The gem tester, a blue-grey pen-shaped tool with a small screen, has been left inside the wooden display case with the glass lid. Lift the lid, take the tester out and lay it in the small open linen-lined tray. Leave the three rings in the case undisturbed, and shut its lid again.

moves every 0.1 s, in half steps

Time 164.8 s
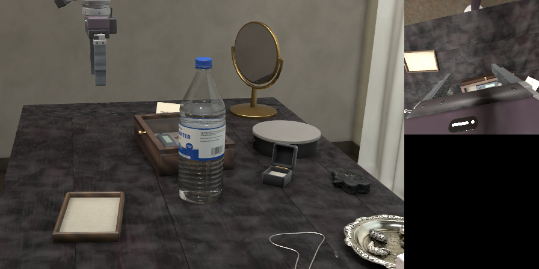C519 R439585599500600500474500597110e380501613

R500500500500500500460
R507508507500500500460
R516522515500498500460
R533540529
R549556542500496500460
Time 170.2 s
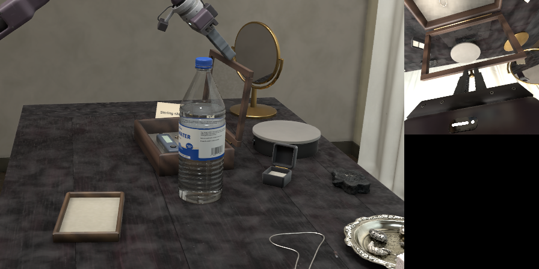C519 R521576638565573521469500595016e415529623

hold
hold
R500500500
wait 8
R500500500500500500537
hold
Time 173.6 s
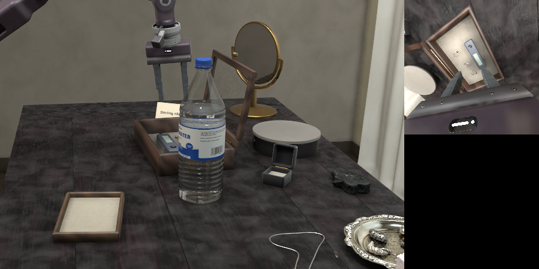C519 R482605627508599512401509494052e416529612

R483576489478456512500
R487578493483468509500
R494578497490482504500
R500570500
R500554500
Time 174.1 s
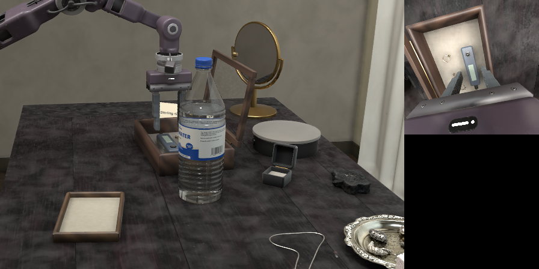C519 R480624625500600500405500469052e421538616

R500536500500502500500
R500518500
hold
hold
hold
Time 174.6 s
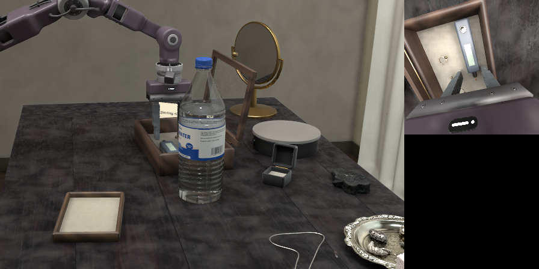C519 R480629625500600500405500470052e422540616

hold
R504500482
R508500463
R511502449500498500500
R513502443
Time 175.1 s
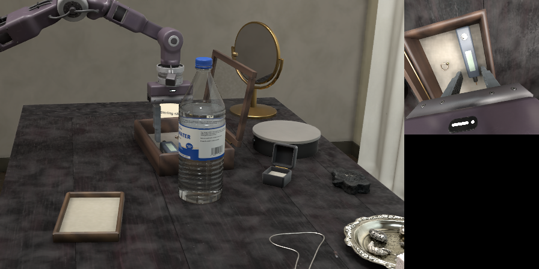C519 R481629620500600500405500470052e423541612

R512510445
R511520452
R505530472
R503534489
R500522500
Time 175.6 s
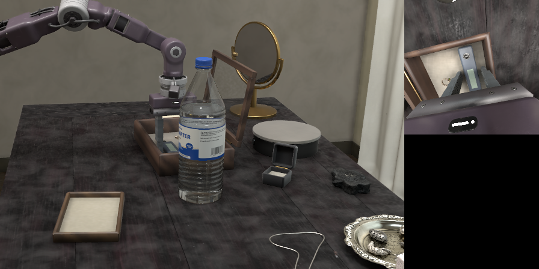C519 R483635609500600500405500469052e425546607

hold
R500500500
R500500500
hold
R500500500500500500460
R500500500500500500460
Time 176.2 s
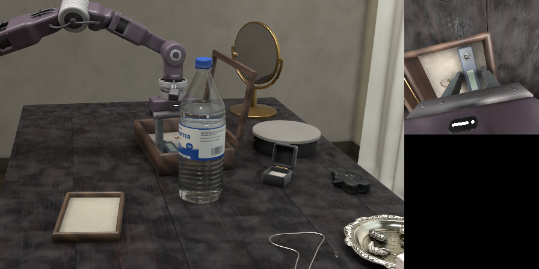C519 R483636609500600500405500469052e425546607

R500500500500500500460
hold
R500500500500500500464
hold
R500492500
R500476500
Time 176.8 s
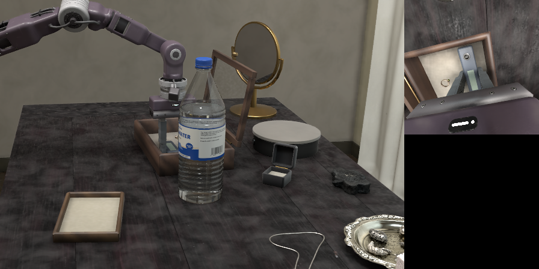C519 R483635610500600500405500469036e425546607

R500450500
R501424499
R490416476
R474426441500504500500
R461452409500506500500
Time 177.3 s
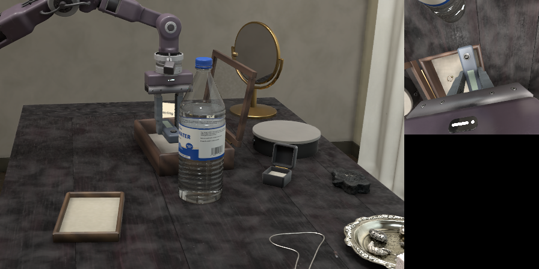C519 R481619604500600500405500470036e420537604

R453476390501510501500
R452494383500510503500
R449504383499512501500
R450510382497512500500
R449512380499512501500
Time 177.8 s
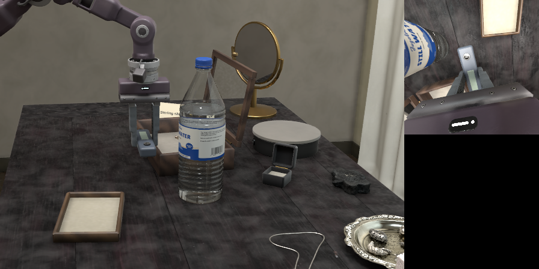C519 R467617572500600500402500480036e411529588

R450512385499510501500
R450512385500510500500
R452514383500512500500
R452514383499512501500
R452518386497510500500e487524453
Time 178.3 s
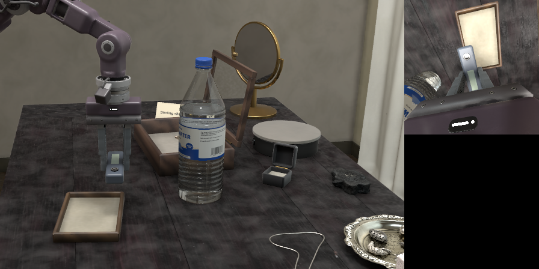C519 R455621542500600501401500490036e404532572

R452522389497508500500e495530465
R459528402e504538470
R468536424e510544476
R480540449e511538483
R490538476e508526491
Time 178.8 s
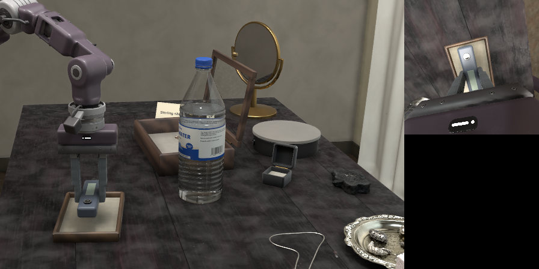C519 R446629522500600500400500492036e404542564

R498526493e506514497
R501514501e503506500
Re500502500
hold
R500498500
R500500500
R499508501
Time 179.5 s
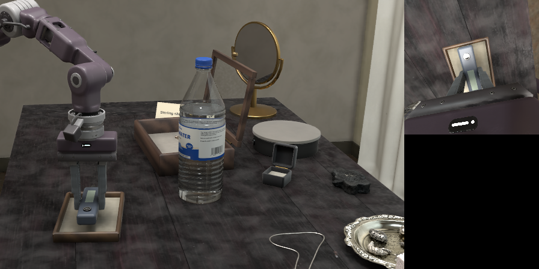C519 R446632522500600499400500492036e405544564

R499518504500502500500
R500520503
R501518501
R500514500
R500510500
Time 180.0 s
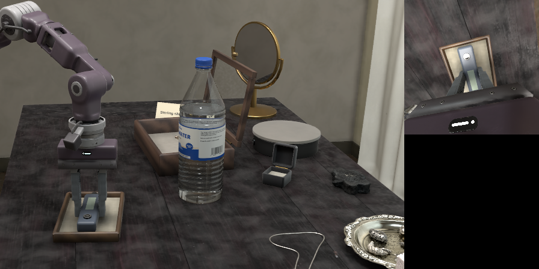C519 R446636522500600500400500493036e406545564

hold
hold
R500500500
hold
hold
R500500500500500500513
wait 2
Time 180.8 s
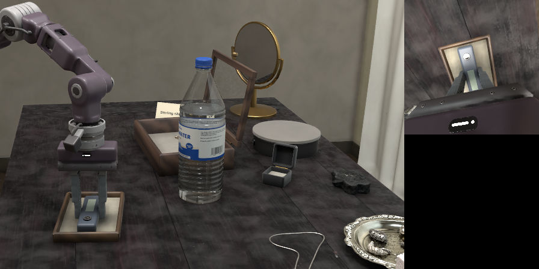C519 R446637522500600500400500493038e406546563

hold
hold
hold
R500490500
R500474500
R504454510
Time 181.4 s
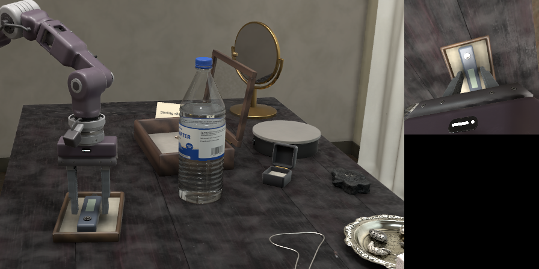C519 R446635522500600499400500493049e405545564

R513436530
R528428558506508497500
R542430589514522491500
R551438605521534487500
R557442614522540486500
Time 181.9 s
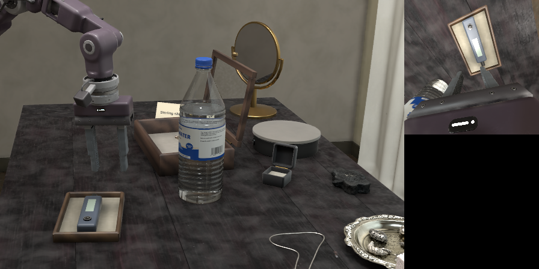C519 R456617542507599508401507511049e404533572

R559446614524542484500
R561448612525542486500
R562450614525542486500
R565448614524542484500
R566448612525542483500
